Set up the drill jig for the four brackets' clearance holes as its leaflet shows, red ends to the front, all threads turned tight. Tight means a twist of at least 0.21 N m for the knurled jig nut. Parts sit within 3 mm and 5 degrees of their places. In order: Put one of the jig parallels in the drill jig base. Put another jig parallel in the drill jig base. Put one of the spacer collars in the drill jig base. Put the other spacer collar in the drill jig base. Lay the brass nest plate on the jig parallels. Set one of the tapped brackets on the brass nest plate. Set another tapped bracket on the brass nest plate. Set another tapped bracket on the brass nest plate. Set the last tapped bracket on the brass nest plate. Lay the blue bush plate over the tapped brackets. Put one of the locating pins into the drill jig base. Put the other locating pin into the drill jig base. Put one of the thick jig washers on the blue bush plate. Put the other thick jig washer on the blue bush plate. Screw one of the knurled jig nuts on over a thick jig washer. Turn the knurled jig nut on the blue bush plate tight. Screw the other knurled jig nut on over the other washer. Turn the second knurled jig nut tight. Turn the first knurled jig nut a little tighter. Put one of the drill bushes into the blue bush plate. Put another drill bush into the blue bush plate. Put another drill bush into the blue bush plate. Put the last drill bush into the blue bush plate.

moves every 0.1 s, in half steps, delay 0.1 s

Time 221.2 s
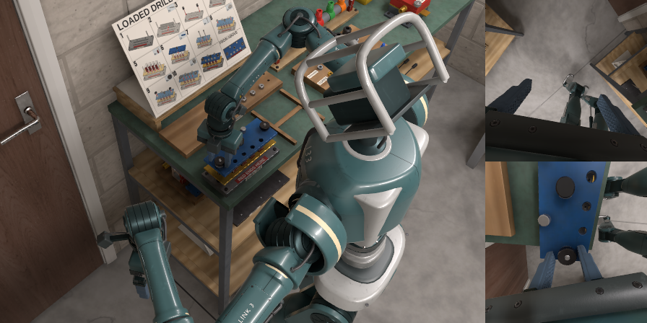C552 R496796477500600498594499466038e545722531 L462777385500600500519500598110e491736318

hold
hold
R500498500500500500462
hold
R500500500
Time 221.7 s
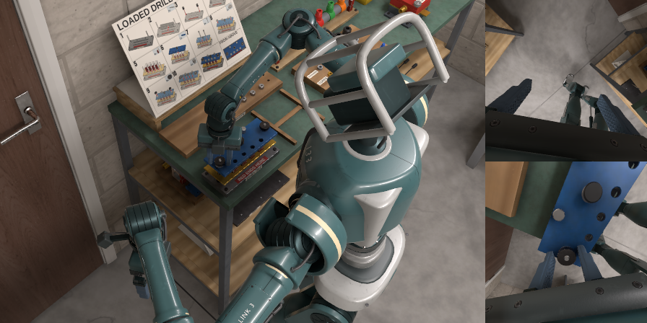C552 R496797477500600499600499492038e545723532 L462777385500600500519500598110e491736318

hold
R500500500500508502500
R500500500500544500500
R500500500500582500500
R498500500500600500500
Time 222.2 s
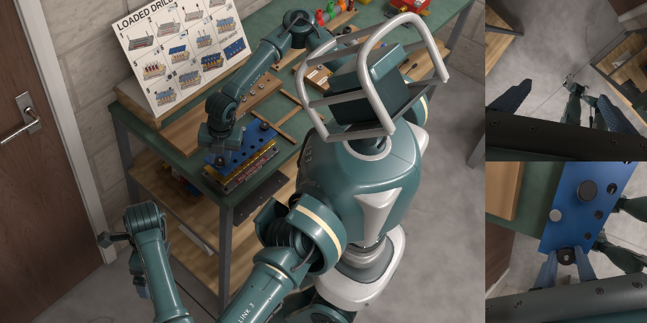C552 R496797477500600498598499478028e545722532 L462777386500600500519500598110e491736318

R498500500500604500500
R498500500500602500500e498486496
R498500502500604500500
R498500502500606500500
R498500502500606500500
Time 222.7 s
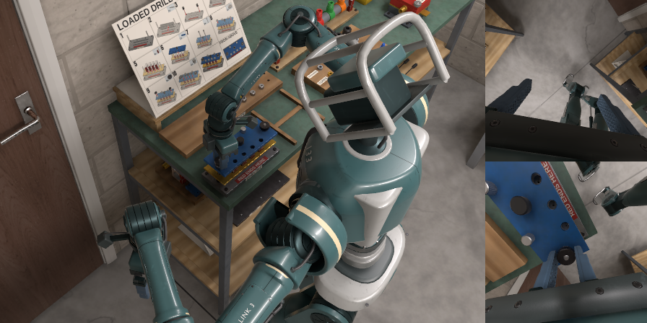C552 R497797476500600498540498408028e545720531 L462777385500600500519500598110e491736318

R498500502500606500500
R498502502500606498500
R500502502500606498500e498488496
R500500502500606500500
R502500502500604500500
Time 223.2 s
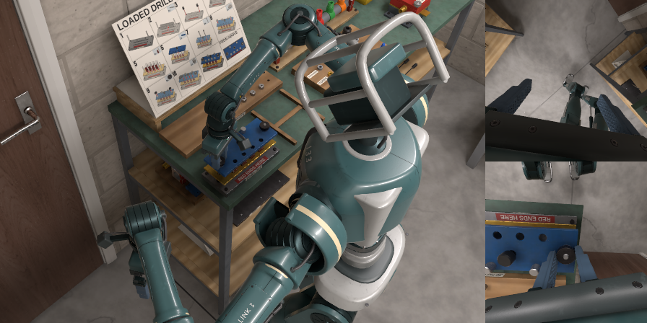C552 R496797476500600498446498416029e545718530 L462777385500600500519500598110e491736318

R502500500498604500500
R500500500500604498500e499484494
R500500500500604498500
R500500500500606500500
R498500500500598500500
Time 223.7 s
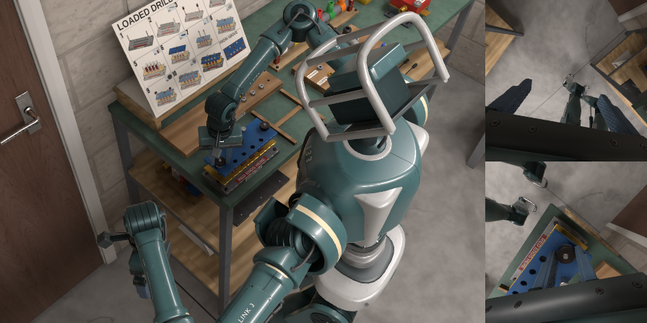C552 R496797477500600499400500497029e544715529 L462777386500600500519500598110e491736318

R498500500500562500500
hold
hold
R498500500500502502500
hold
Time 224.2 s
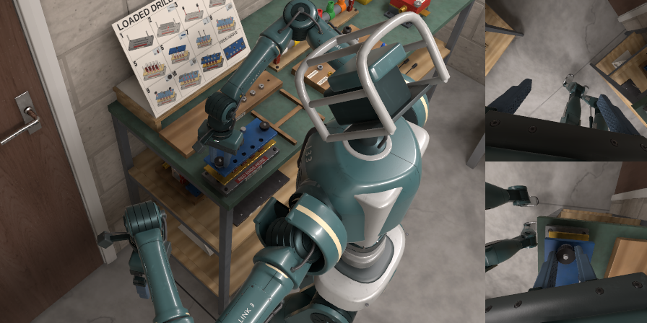C552 R497797477500600499409501541029e544713528 L462777385500600500519500598110e491736318

hold
R498500500500500500510
R498500500500500500509
hold
R500500500
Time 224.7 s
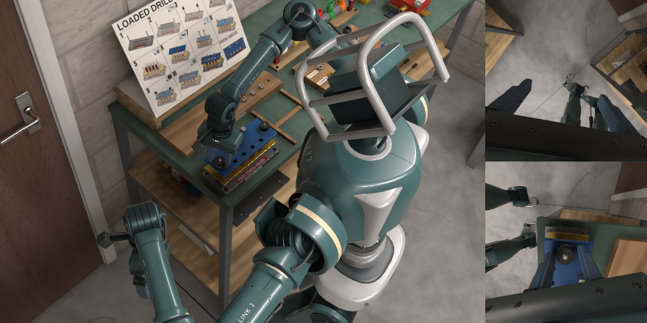C552 R496797477500600498409501542038e544713528 L462777385500600500519500598110e491736318

R500500500500494500500
R500500500500456500500
R500500500500416502500
R500500500500398502500
R502500500500396500500
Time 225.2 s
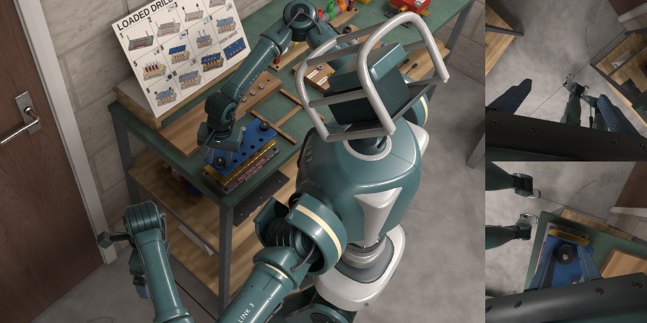C552 R496797477500600498401500511038e544715529 L462777385500600500519500598110e491736318

R500500500500394500500e500506502
R500500502500394500500
R500500500500394502500
R500500500500396502500
R500500500500396500500
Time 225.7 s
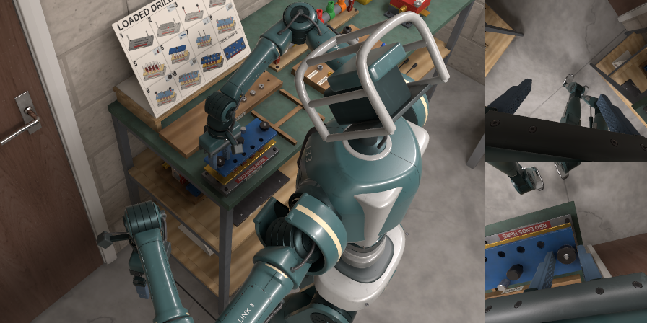C552 R496797477500600498437498422038e545718530 L462777385500600500519500598110e491736318

R500500500500396500500
R500500500500394502500
R500500500500394502500
R500500500500394500500e500502500
R500500500502402500500
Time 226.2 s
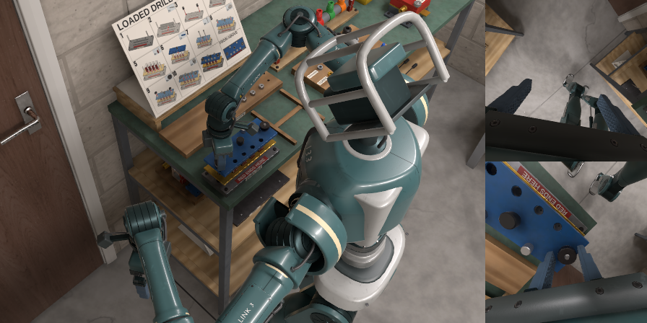C552 R496797477500600498531498405038e545721531 L462777386500600500519500598110e491736318

R500500500500440500500
R500500500500478500500
hold
hold
R500500500500500500462
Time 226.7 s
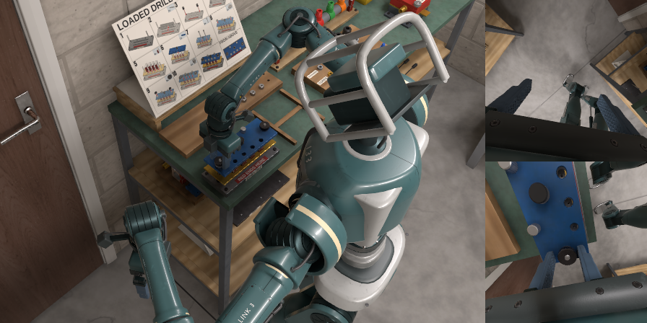C552 R496797477500600499571499430038e545721531 L462777386500600500519500598110e491736318

hold
hold
R498500502
R498500502500508500500
R498500502500546500500
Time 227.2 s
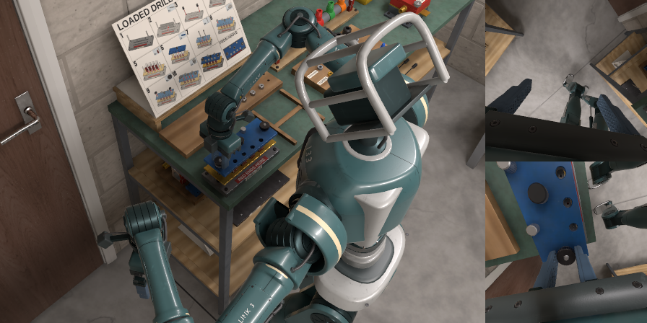C552 R497797476500600498571499430028e545721531 L462777385500600500519500598110e491736318

R500500500500500500500
hold
hold
hold
hold
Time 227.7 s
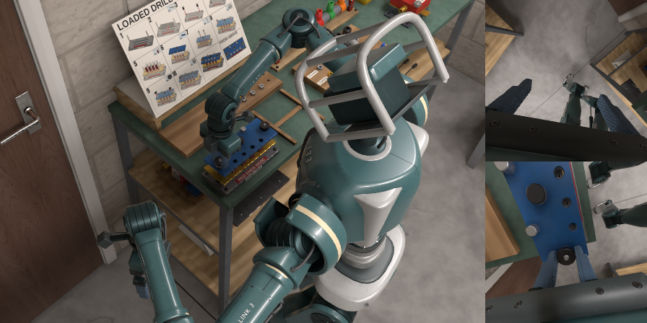C552 R497797476501600498570498428028e545722531 L462777385500600500519500598110e491736318

R500500500500502500500
R500500500500522500500
R500500500500542500500
R500500500500534500500
hold
hold
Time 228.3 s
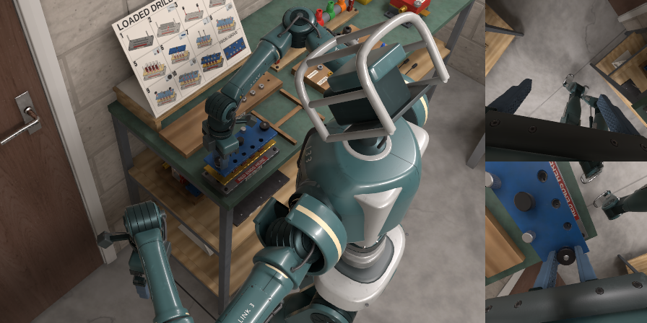C552 R497797476500600498554498416029e545721531 L462777385500600500519500598110e491736318

R500500500500524500500
R500500500500544500500
R500500500500532500500
hold
hold
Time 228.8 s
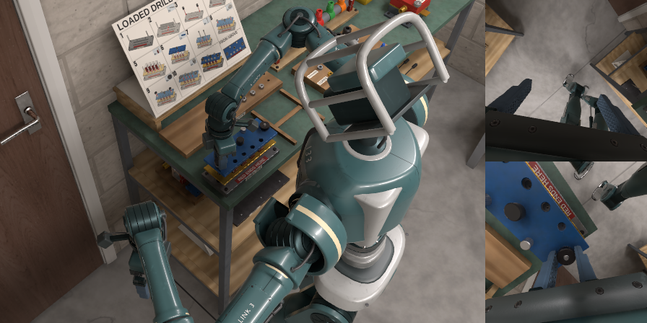C552 R497797476500600498537498407028e545721531 L462777385500600500519500598110e491736318

R500500502500504500510
hold
R500500500
hold
R500496500
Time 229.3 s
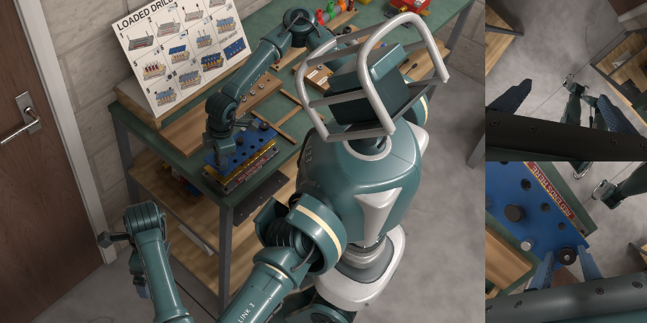C552 R497797477500600498535498406038e545721531 L462777386500600500519500598110e491736318

R500482504
R503466514
R508462543
R513468574500500498492e549480535
R515482594
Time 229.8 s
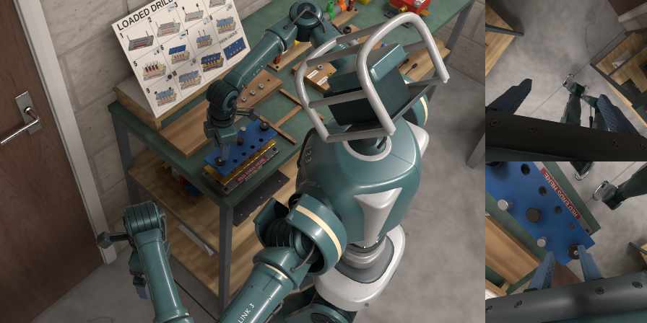C552 R497790483500600498535498406038e549718534 L462777385500600500519500598110e491736318

R516494602500498500500
R518500600
R518500600502500500500
R516502602
R516502602
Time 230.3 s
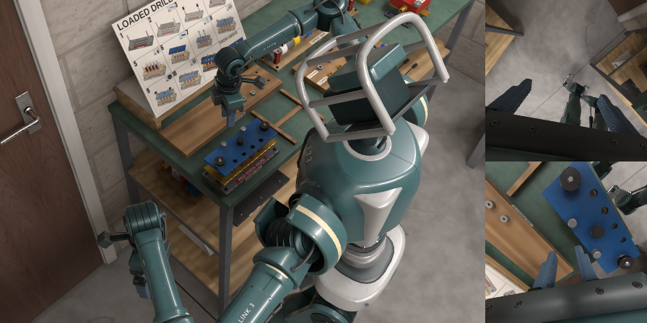C552 R501788511500600499536499407030e565718545 L462777386500600500519500598110e491736318

R516508600e546506519
R516514600500498500500e539506514
R514526596
R513540588
R511556569502500500500
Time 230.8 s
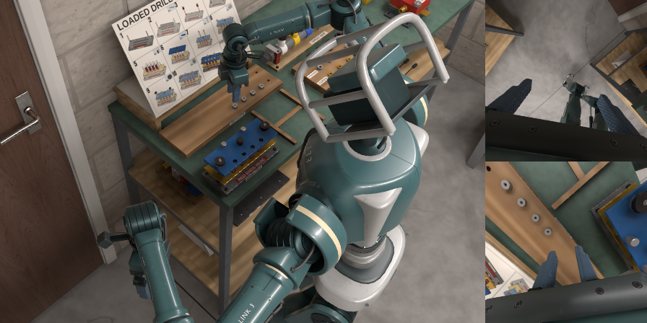C552 R505793538500600499536499407030e577721550 L462777385500600500519500598110e491736318

R507562547
R504552524
R501536510
R500518502
hold
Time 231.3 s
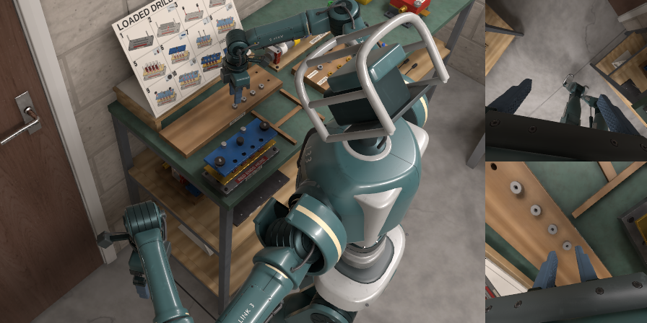C552 R506806547500600500536500407030e578728551 L462777386500600500519500598110e491736318

hold
hold
R498512498
R498526496
R498536498
R498536500
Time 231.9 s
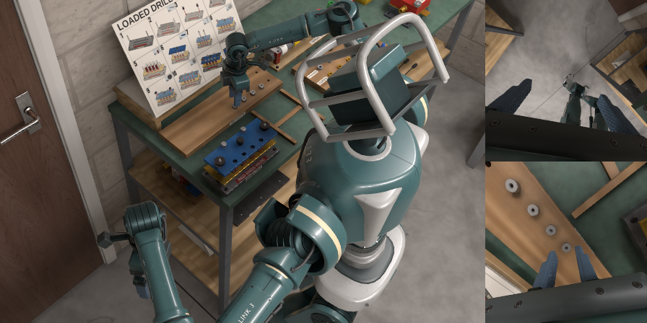C552 R506809547500600500536500407030e577730551 L462777385500600500519500598110e491736318

R500530500
R500518500
R500508500
hold
hold
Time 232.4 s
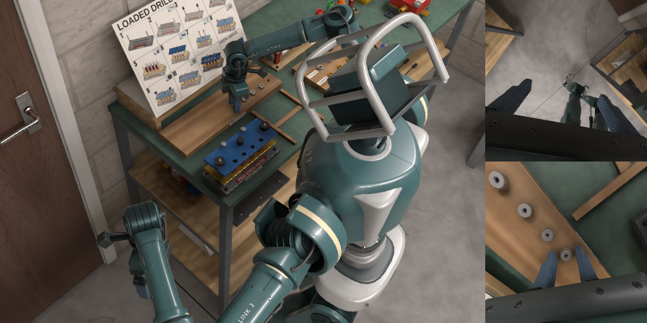C552 R506816546500600500536500407030e576733551 L462777386500600500519500598110e491736318

R500500500500500502478
hold
hold
hold
hold
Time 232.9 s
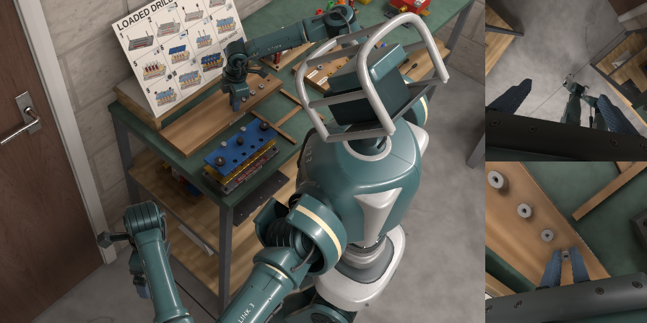C552 R506816546499600500536500407016e577733551 L462777386500600500519500598110e491736318

hold
R500486500
R500470500
R500452496
R501438494
R501432488e506466501
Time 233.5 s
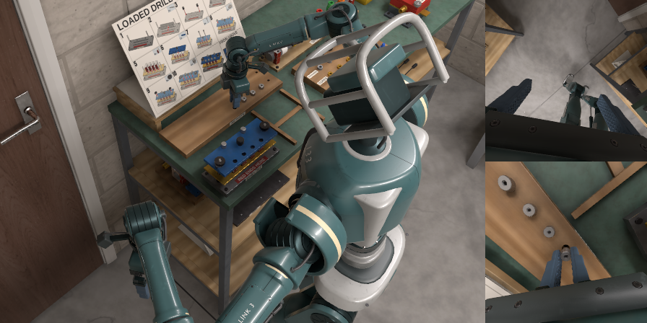C552 R506810546499600500536500407016e578730551 L462777386500600500519500598110e491736318

R500432480e508462499
R499436468
R500444460500502498500
R499450450
R500462442498502500500
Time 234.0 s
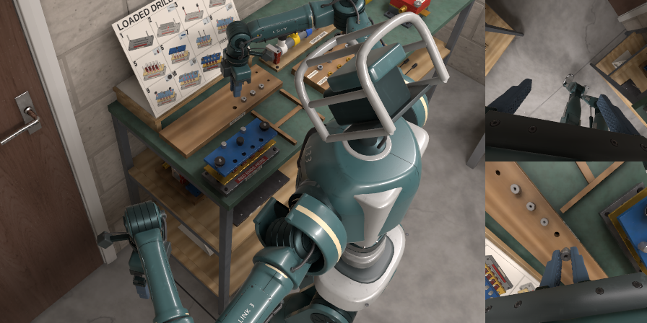C552 R506792539499600500536500407016e580722551 L462777386500600500519500598110e491736318

R501472436498502500500
R499480432500502500500
R499488430500502500500
R499494430
R499498430498502500500
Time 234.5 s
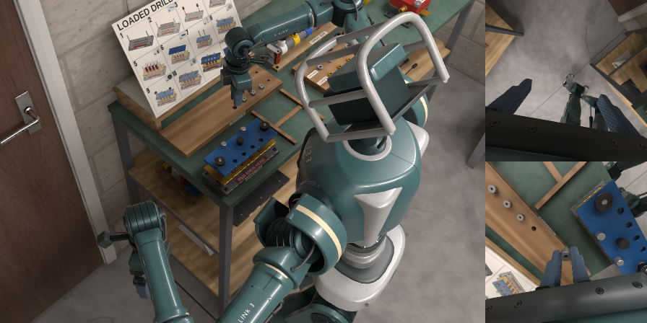C552 R507785522499600499534500406016e576718549 L462777385500600500519500598110e491736318

R497500427500504500500e465486484
R497500429
R499500428500502500500
R499504430498502500500
R499508430498502500500
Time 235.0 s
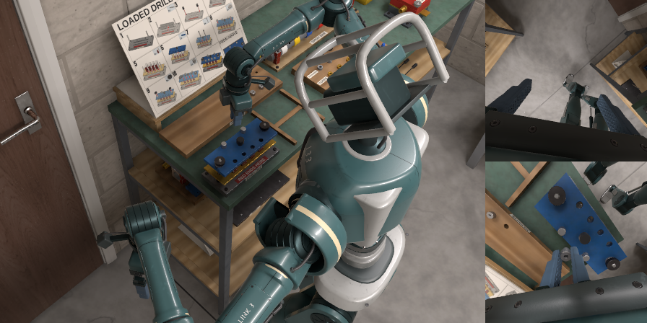C552 R507784502499600500532500405016e567715545 L462777385500600500519500598110e491736318

R499512430
R499518432500502500500
R500526444
R498532458498502502500
R499530474498502502500
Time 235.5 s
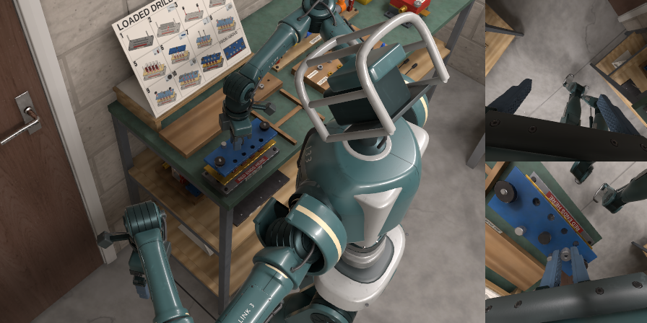C552 R507789484500600499530499405016e556716539 L462777385500600500519500598110e491736318

R499522488
R500512496
hold
hold
hold
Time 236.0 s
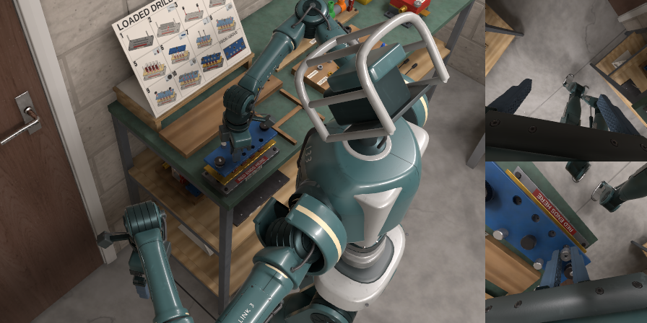C552 R507794480499600498529499404016e553718537 L462777386500600500519500598110e491736318

R500502500
R500506500e498496498
R500508500
R498508500
R498510500
R500510500
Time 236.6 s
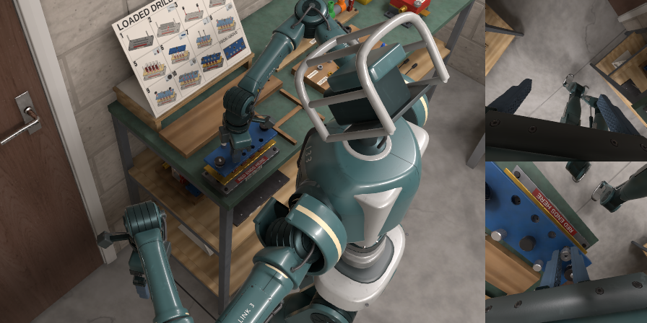C552 R507795480499600498529499404016e552718537 L462777385500600500519500598110e491736318

R500510500
R500510500
R500512500
R500514500
R500512500
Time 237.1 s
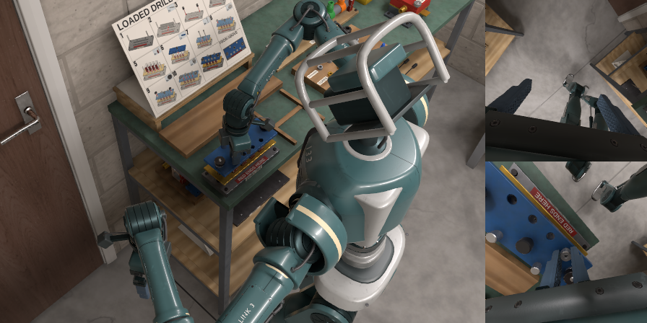C552 R507797480499600498529499404016e552719537 L462777385500600500519500598110e491736318

hold
R500500500
hold
hold
hold
hold
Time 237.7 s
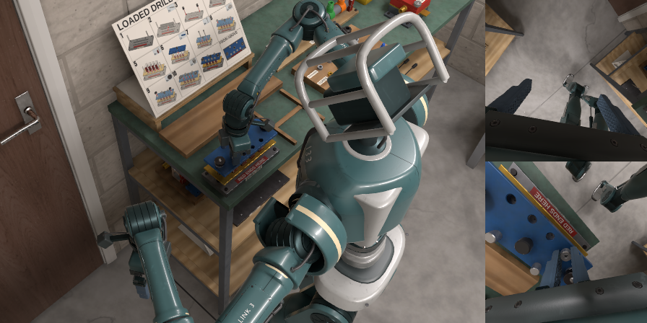C552 R507797480499600498529499404016e552720537 L462777385500600500519500598110e491736318

hold
R500500500500500500510
R500500500500500500508
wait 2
R500498502
R502484502
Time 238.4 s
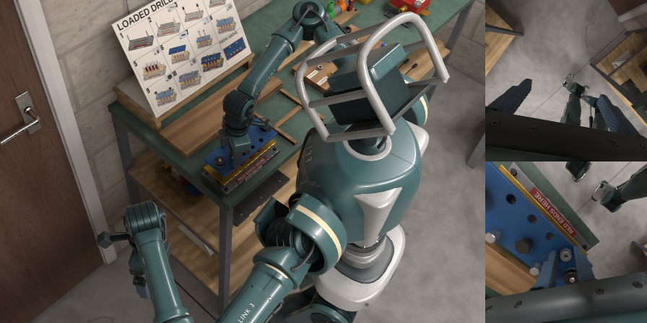C552 R507797480499600498529499404026e552720537 L462777386500600500519500598110e491736318

R502474500
R500482498
hold
R500500500
R500500500500500500476
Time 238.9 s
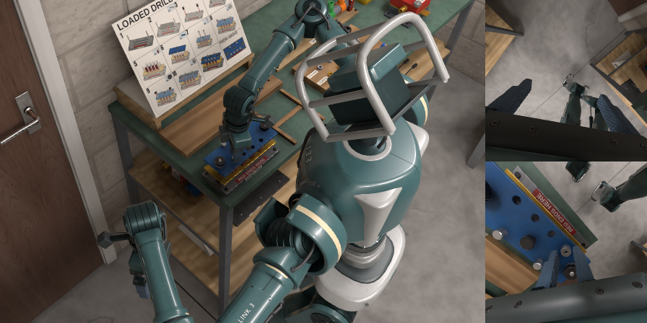C552 R507794480499600498529499404024e553718537 L462777385500600500519500598110e491736318

hold
hold
hold
R500502500
R500512500
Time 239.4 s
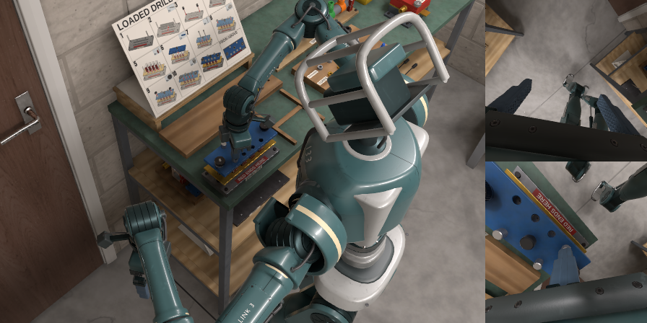C552 R507794480499600498529499404000e553718537 L462777386500600500519500598110e491736318

R500518500
R500514500
hold
hold
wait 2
R500518500
